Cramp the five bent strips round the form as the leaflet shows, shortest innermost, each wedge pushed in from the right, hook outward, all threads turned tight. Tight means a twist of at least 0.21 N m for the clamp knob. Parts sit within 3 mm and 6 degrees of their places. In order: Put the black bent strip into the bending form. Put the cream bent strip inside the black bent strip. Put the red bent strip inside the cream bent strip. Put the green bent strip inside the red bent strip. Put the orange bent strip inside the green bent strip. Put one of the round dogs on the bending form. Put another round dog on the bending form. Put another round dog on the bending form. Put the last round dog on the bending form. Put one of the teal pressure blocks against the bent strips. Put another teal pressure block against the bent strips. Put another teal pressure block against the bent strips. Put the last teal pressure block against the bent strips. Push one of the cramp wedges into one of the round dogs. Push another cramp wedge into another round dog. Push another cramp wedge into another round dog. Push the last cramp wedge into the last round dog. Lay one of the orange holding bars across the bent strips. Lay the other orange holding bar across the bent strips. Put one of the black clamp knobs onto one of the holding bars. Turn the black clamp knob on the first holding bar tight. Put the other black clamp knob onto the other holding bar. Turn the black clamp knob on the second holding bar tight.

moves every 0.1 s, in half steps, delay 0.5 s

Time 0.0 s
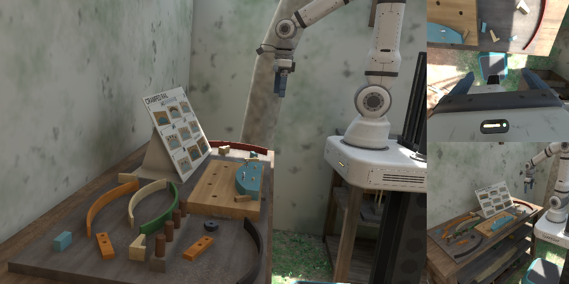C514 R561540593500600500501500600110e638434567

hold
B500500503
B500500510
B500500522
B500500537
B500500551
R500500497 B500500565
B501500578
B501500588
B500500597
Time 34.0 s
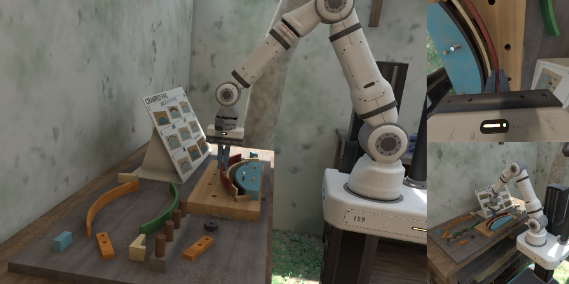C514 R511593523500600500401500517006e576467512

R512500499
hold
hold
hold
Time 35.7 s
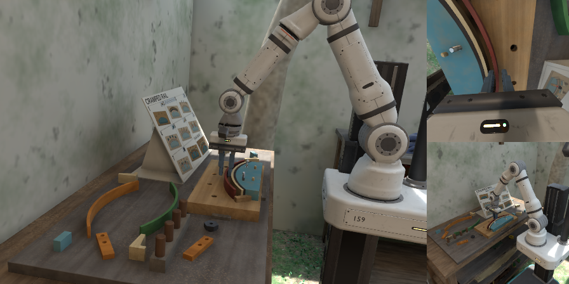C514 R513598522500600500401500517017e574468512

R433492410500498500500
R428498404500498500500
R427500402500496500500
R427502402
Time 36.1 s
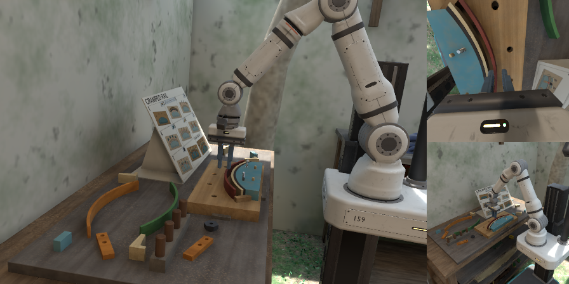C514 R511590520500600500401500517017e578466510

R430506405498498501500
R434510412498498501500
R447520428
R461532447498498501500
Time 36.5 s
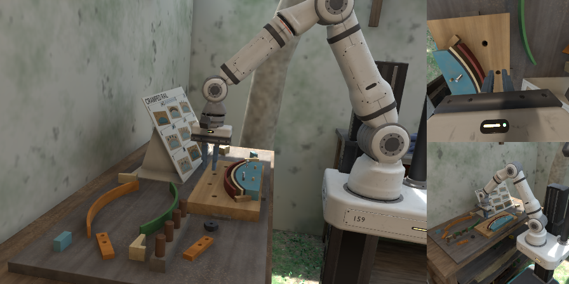C514 R499588502500600500401500515017e571469503

R479534473
R491528492
R500516500
R500506500
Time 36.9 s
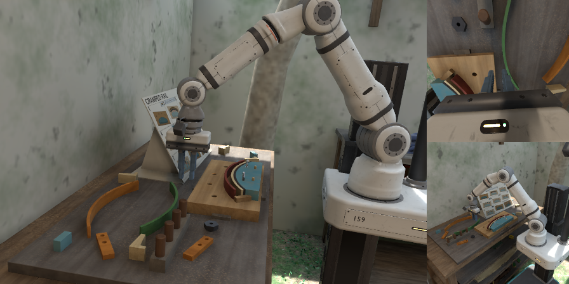C514 R484589482500600500401500514017e561477494

hold
hold
R503514498500500500507
R505528496
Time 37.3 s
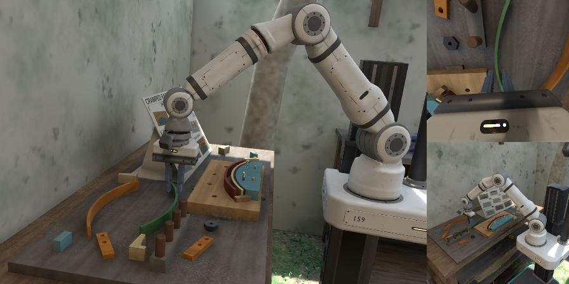C514 R479596474500600500401500513017e555483490

R505534496
R502532499
R500526500
R500520500
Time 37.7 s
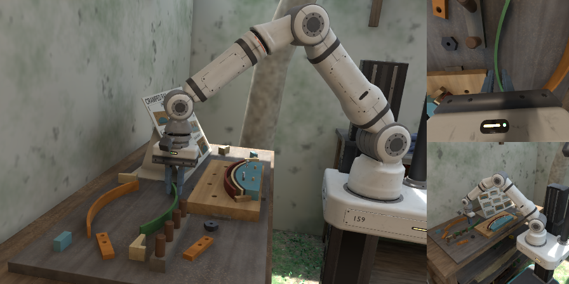C514 R478597474499600500401499513017e554483490

R500510500
hold
hold
R500500500500500500476
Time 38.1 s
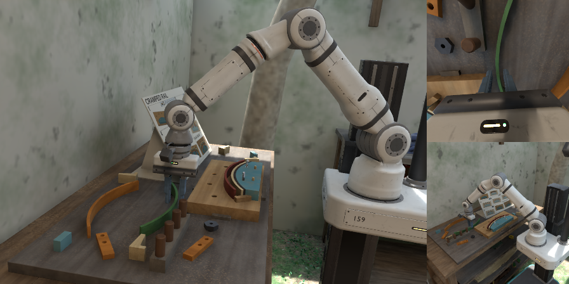C514 R479604474500600500401500513024e552486489

hold
hold
hold
hold
hold
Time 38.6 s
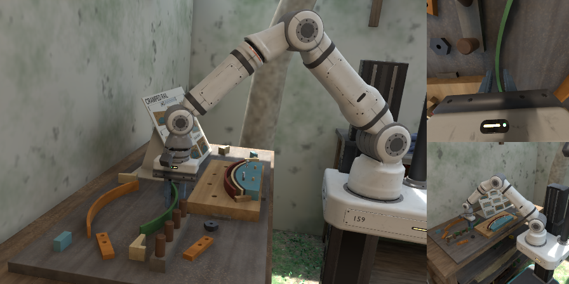C514 R479606474499600500401499513024e551487489

R500496500
R500478500
R500454500500502500500
R504430505500514500500
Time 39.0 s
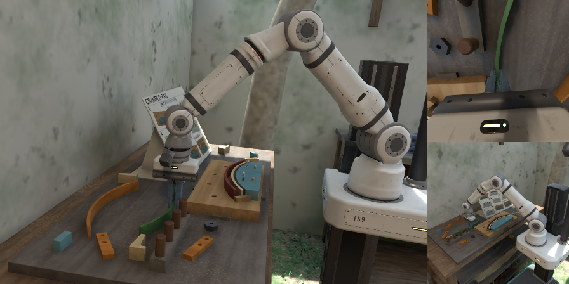C514 R479606474499600500401499513006e551487489

R510416510500532500500
R516422518500556500500
R522440526500576500500
R527458532500584500500
R531466534499586498500
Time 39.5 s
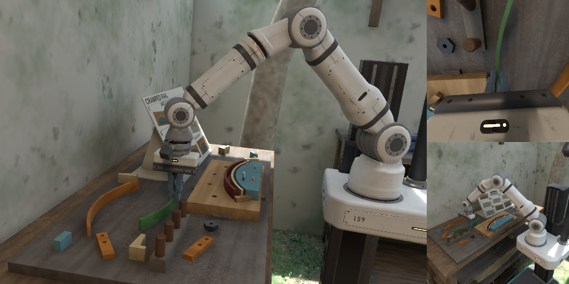C514 R479599474499600500401499514006e553485489

R535474539499586498500
R535482542500588500500
R537488542502588499500
R539490543502586499500
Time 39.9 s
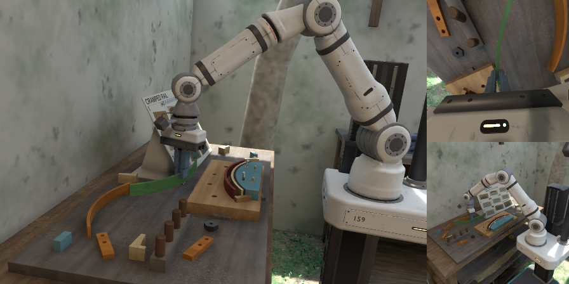C514 R483585478499600500417499556006e561477492

R537492545500586500500
R535496546500586500500
R534498547500588500500
R531500550500588500500
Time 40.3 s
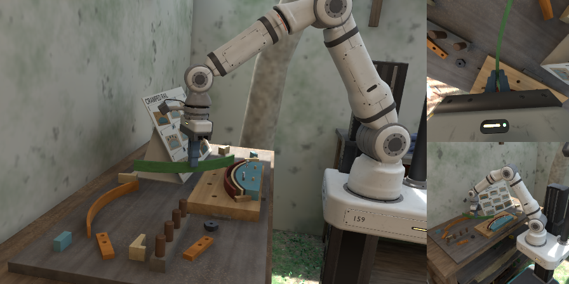C514 R490580486499600500467500594006e569471496

R526504550500586500500
R522510551500586500500
R520514553500586500500
R519516551500588500500
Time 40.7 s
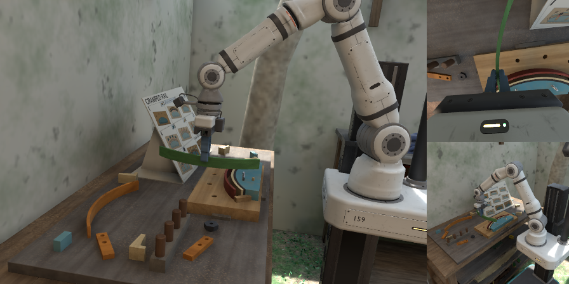C514 R498578496500600500529500596006e575467500

R519518551500588500500
R519522551500584500500
R519532551500570500500
R515542546500552500500
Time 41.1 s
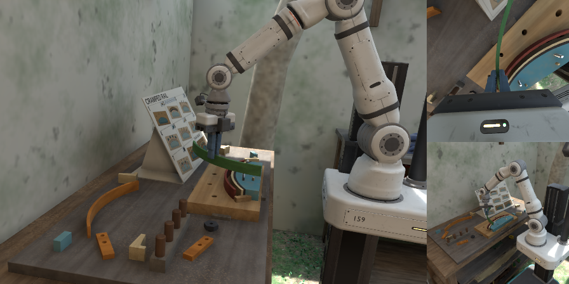C514 R503580507500600500581500559006e579465504

R509544528500528500500
R503534510
R500518500
hold
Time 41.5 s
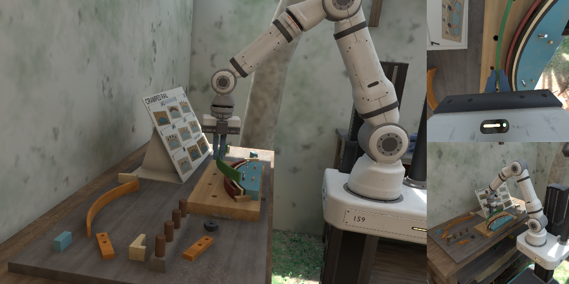C514 R507584518500600500600500501006e579465509

hold
hold
R500510500
R503522500
